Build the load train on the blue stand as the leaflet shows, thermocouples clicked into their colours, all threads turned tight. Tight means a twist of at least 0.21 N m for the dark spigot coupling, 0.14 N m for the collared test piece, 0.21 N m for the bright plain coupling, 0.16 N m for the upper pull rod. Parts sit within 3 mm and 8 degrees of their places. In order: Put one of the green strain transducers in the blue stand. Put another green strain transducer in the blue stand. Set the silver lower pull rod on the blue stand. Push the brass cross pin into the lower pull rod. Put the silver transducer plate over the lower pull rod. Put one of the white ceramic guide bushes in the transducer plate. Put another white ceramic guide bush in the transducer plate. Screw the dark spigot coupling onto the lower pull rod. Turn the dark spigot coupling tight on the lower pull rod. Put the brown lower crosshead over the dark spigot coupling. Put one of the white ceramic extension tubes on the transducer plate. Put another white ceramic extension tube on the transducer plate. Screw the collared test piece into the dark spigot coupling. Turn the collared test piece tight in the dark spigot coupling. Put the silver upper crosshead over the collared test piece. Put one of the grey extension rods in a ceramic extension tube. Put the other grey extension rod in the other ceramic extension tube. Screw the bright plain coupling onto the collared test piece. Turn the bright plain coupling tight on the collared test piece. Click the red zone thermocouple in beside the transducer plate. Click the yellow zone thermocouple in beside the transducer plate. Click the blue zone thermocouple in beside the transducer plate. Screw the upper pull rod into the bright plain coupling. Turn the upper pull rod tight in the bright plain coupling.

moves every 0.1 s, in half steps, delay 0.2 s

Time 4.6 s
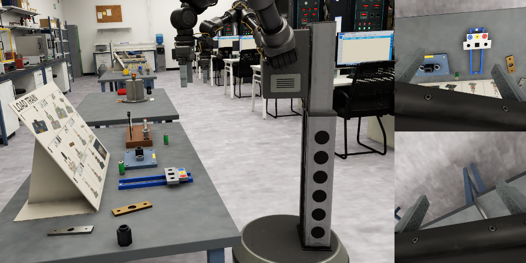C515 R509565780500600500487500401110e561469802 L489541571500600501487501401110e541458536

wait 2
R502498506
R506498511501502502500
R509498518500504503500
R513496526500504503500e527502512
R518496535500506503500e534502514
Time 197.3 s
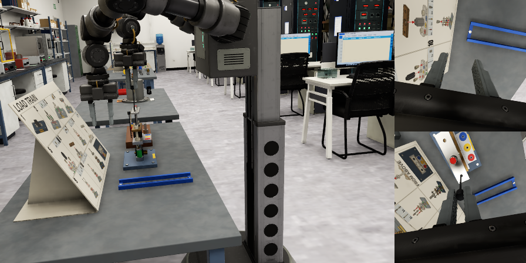C515 R437546597499600502600501491013e428452652 L422566539500600500599500512042e457469497

hold
hold
hold
R501524502
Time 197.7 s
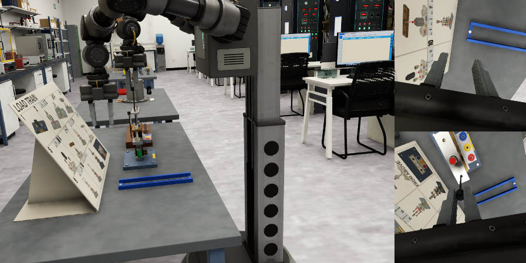C515 R437547597499600502600502491013e428453652 L422566539500600500599500512042e457469497

R501548502e493528488
R500560500
R497558500
R500560500
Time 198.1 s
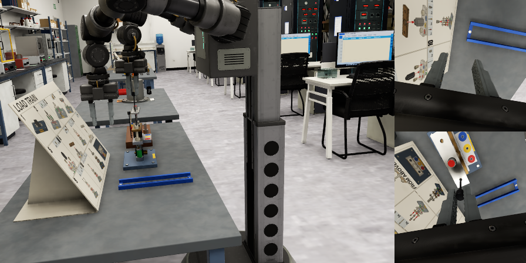C515 R437552597499600502600501491013e427456651 L422566539500600500599500512042e457469497

R501556502
R501540502
R500522500
hold
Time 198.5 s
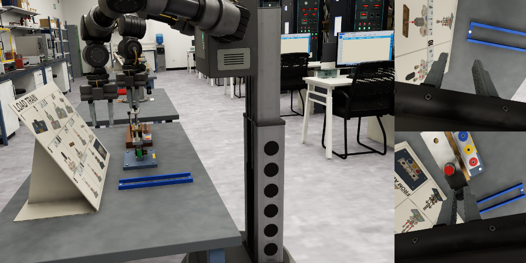C515 R437565597499600502600501491013e424465648 L422566539500600500599500512042e457469497

hold
hold
hold
R501500502500500500511
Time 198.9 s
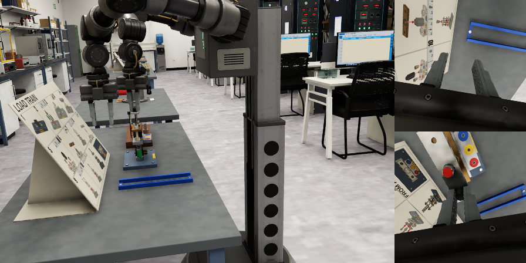C515 R437567597499600502600502491013e424467647 L422566539500600500599500512042e457469497

hold
R500500500
hold
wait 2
R500488503
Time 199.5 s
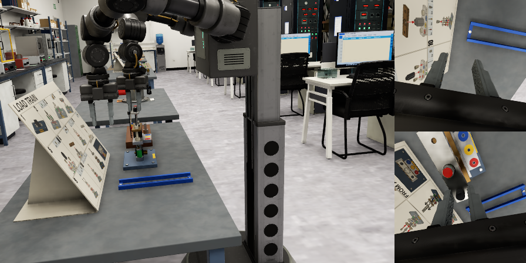C515 R437567597499600502600502491024e424467647 L422566539500600500599500512042e457469497

R501468504
R493458523500504500504
R484462554500508500500e491464553
R475474584500512500500
R471484601500516500500
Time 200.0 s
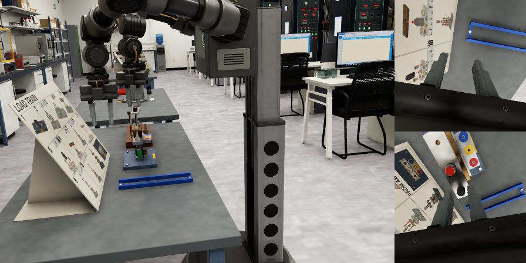C515 R437563597499600501600502491024e424464650 L422566539500600500599500512042e457469497

R468492608499520498500
R467498609499522498500
R470502606500522500500e491498607
R470506606500524500500e499500604
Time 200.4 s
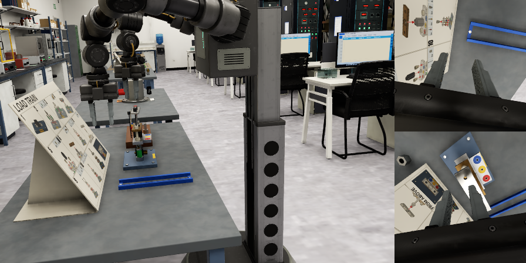C515 R431558618499600501598502479028e420460670 L422566539500600500599500512042e457469497

R470512606502524499500e501506607
R468518608502524499500e505516609
R470524606500522500500e510524605
R469532602500522500500e513528600
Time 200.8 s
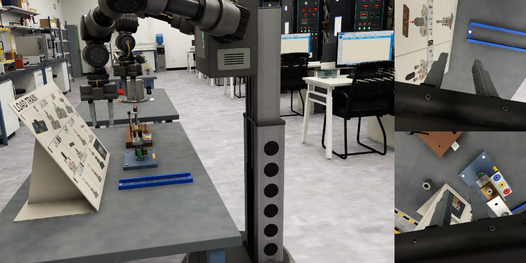C515 R424559640499600501593501463028e419460693 L422566539500600500599500512042e457469497

R473542594500520500500e515534588
R477552580500516500500e512540570
R484554557500512500500
R489550532500508500500
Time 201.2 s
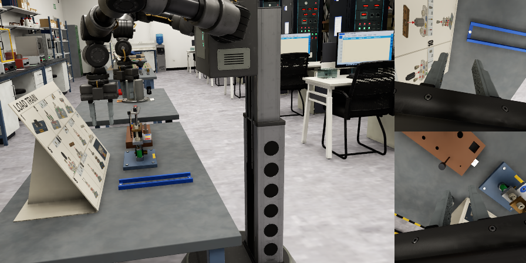C515 R419564659500600501587500450028e421466714 L422566540500600500599500512042e457469497

R494536512500506500500
R500518503
hold
hold
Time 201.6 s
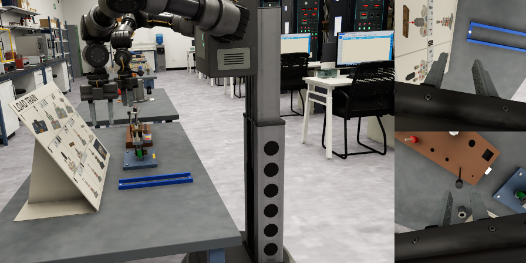C515 R416576669501600500582500443028e422474720 L421566540500600500599500512042e457469497

hold
R500516503
R500532503498500501500
R501536504
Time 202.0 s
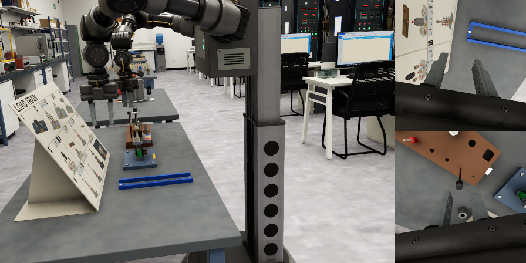C515 R416576669500600500582500443028e422474720 L422566539500600500599500512042e457469497

R500528503
R500520500
R502512499
hold
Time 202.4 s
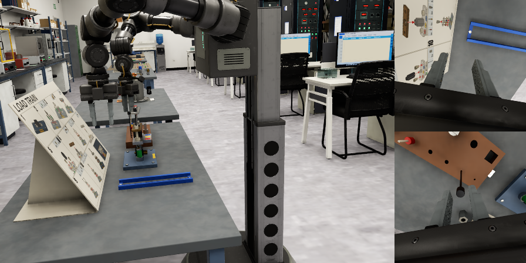C515 R416583670500600500582500443028e421480721 L421566540500600500599500512042e457469497

hold
R500500500500500500472
hold
hold
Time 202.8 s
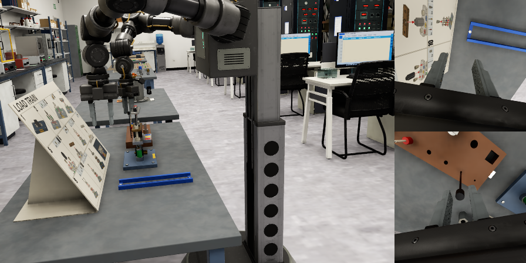C515 R416584670500600500582500443028e421481721 L422566539500600500599500512042e457469497

hold
hold
hold
R500482500
R500462500
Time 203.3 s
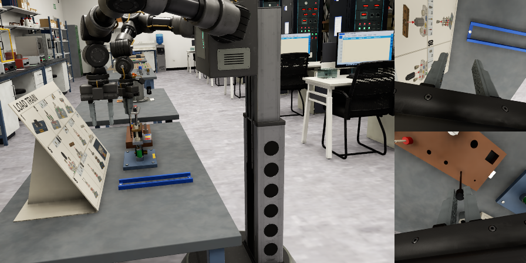C515 R416584670500600500582500443013e421481721 L422566539500600500599500512042e457469497

R502436499500498500500e510446500
R504416492501494502500e513432500
R510402474501488502500e512426486
R516402456502484499500e508428468
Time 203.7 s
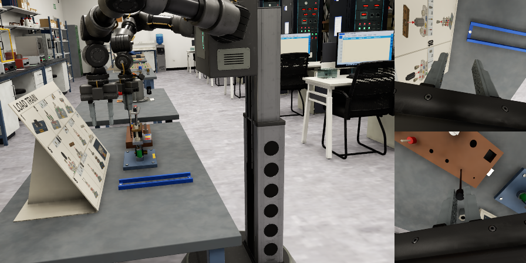C515 R416579670500600500582500443013e422475721 L421566540500600500599500512042e457469497

R519408441502480499500e505428452
R522416431502476499500
R524422424502476499500
R527424422502474499500
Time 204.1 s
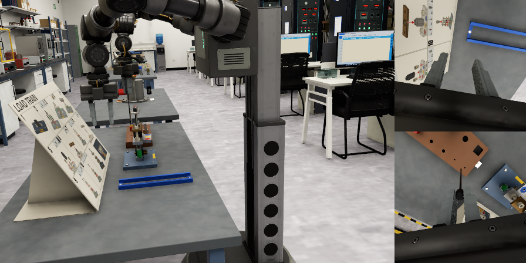C515 R419557662499600500588501452013e424460716 L422566540500600500599500512042e457469497

R529430418500474500500
R529434415500474500500e514446425
R528438411500476500500e517448422
R529442408499478498500e519454421
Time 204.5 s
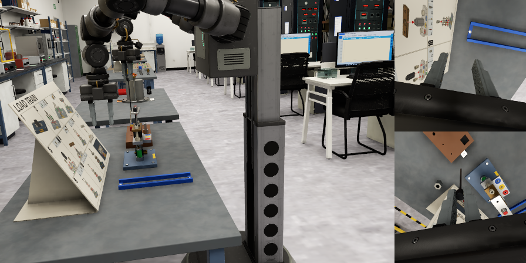C515 R424542646499600501595501469013e425448702 L422566539500600500599500512042e457469497

R529452412499480498500
R527462419500484500500
R523482436500488500500
R516500453500492500500
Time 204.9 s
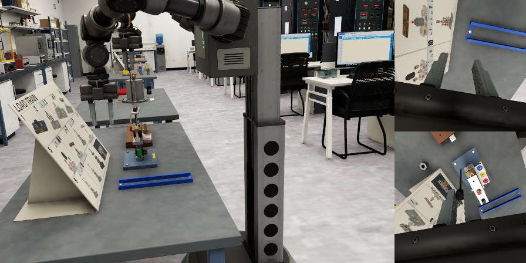C515 R430530627499600501599501485013e429438685 L422566539500600500599500512042e457469497

R508506475
hold
hold
hold
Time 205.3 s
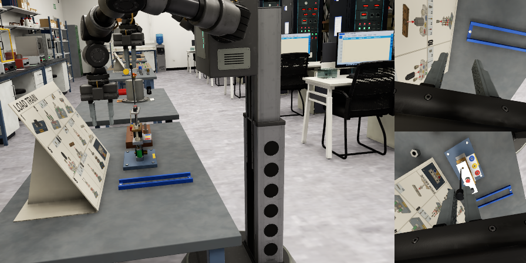C515 R433528617499600501600501491013e430437675 L422566539500600500599500512042e457469497

hold
R506502501
R510506500
R507510499
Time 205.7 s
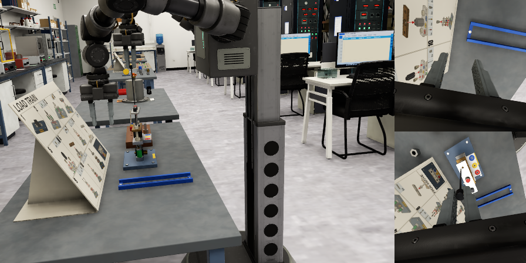C515 R433528617499600501600501491013e430437675 L422566540500600500599500512042e457469497

R503512500
R501514502
R501516502
R502516499
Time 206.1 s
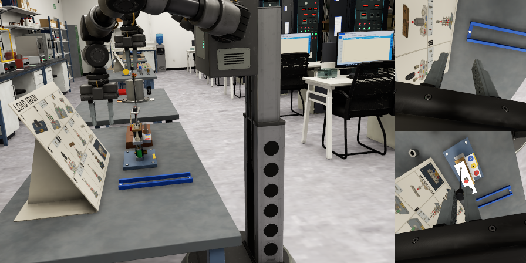C515 R435530617499600501600501491013e430438674 L422566539500600500599500512042e457469497

R502514499
hold
hold
hold
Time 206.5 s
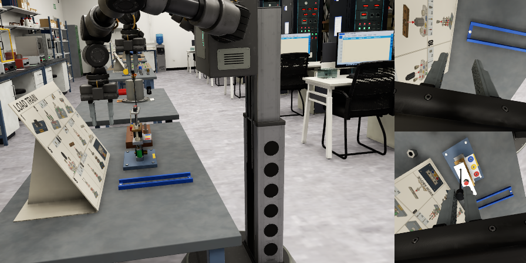C515 R435533617499600501600501491013e428440673 L422566539500600500599500512042e457469497

R498520501
R498542501e490522490
R501554502
R500548500
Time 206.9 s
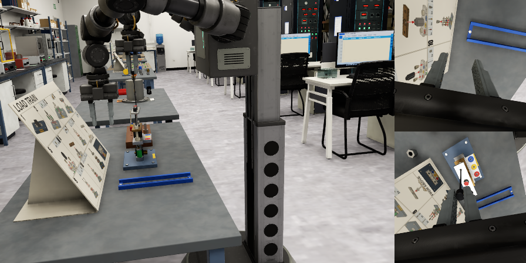C515 R435534617499600501600501491013e428441673 L422566539500600500599500512042e457469497

R500536500
R500524500
R501514502
R501508502
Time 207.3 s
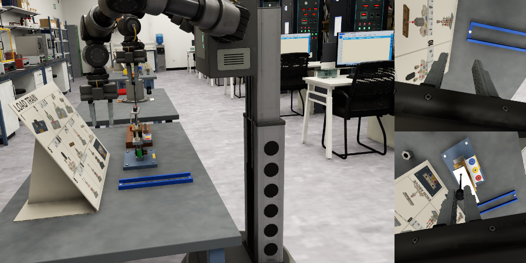C515 R434544617499600501600501491013e425448671 L421566539500600500599500512042e457469497

R500504500
hold
hold
hold
